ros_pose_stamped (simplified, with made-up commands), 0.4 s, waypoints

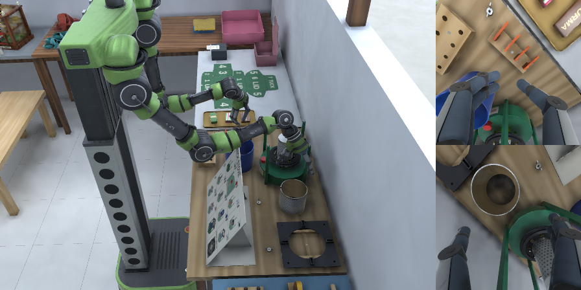R 673 -99 189, 2 -1 -100, -83 56 -2, 126, tips 0 -76 146, 12 74 147, -12 74 147. L 469 292 150, 0 -1 -100, 79 61 -1, 28, tips 0 23 145, 12 -22 147, -12 -22 147. Base. Camera 355 -1271 1327, 0 76 -65, 100 -3 -4
right_pose: {position: {x: 0.6726, y: -0.0989, z: 0.1892}, orientation: {x: -0.469, y: 0.883, z: -0.007, w: 0.007}}
right_gripper: {position: 0.1261}
right_thumb: {thumb_x: 0.0000, thumb_y: -0.0757, thumb_z: 0.1455}
right_index: {index_x: 0.0115, index_y: 0.0743, index_z: 0.1469}
right_middle: {middle_x: -0.0115, middle_y: 0.0741, middle_z: 0.1468}
left_pose: {position: {x: 0.4686, y: 0.2920, z: 0.1500}, orientation: {x: -0.442, y: -0.897, z: 0.003, w: 0.000}}
left_gripper: {position: 0.0278}
left_thumb: {thumb_x: 0.0000, thumb_y: 0.0228, thumb_z: 0.1454}
left_index: {index_x: 0.0115, index_y: -0.0222, index_z: 0.1466}
left_middle: {middle_x: -0.0115, middle_y: -0.0220, middle_z: 0.1468}
base: {forward: 0.0000, left: 0.0000, turn_left: 0.000}

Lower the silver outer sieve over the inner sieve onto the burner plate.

right_pose: {position: {x: 0.6700, y: -0.1569, z: 0.1370}, orientation: {x: -0.515, y: 0.857, z: 0.001, w: 0.001}}
right_thumb: {thumb_x: 0.0000, thumb_y: -0.0756, thumb_z: 0.1456}
right_index: {index_x: 0.0115, index_y: 0.0742, index_z: 0.1469}
right_middle: {middle_x: -0.0115, middle_y: 0.0740, middle_z: 0.1469}
left_pose: {position: {x: 0.4685, y: 0.2917, z: 0.1501}, orientation: {x: -0.442, y: -0.897, z: 0.003, w: 0.000}}
left_gripper: {position: 0.0281}
left_thumb: {thumb_x: 0.0000, thumb_y: 0.0230, thumb_z: 0.1450}
left_index: {index_x: 0.0115, index_y: -0.0221, index_z: 0.1466}
left_middle: {middle_x: -0.0115, middle_y: -0.0219, middle_z: 0.1469}
base: {forward: -0.0001, left: 0.0000, turn_left: 0.000}
